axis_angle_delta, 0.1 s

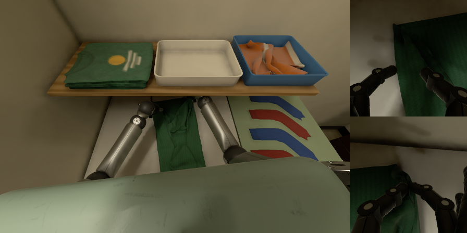R 678 -179 852, 56 -3 -83, 4 -100 6, 0, tips 0 -9 146, 23 85 142, 0 8 148, -23 81 144. L 600 77 834, 55 -6 -83, -18 -98 -4, 34, tips 0 27 145, 23 -102 129, 0 -25 146, -23 -102 129. Base. Head -6 59. Camera 122 -8 1512, 51 -6 -86, -11 -99 0

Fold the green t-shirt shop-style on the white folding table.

right position: 0.0 0.0 0.1; thumb: 0.0 3.4 -2.4; index: 0.0 0.0 0.0; middle: 0.0 -4.8 -4.0; ring: 0.0 0.0 0.0
left position: 0.0 0.0 0.0; thumb: 0.0 0.0 0.0; index: 0.0 0.0 0.0; middle: 0.0 0.0 0.0; ring: 0.0 0.0 0.0
base: 0.0 0.0 0.0
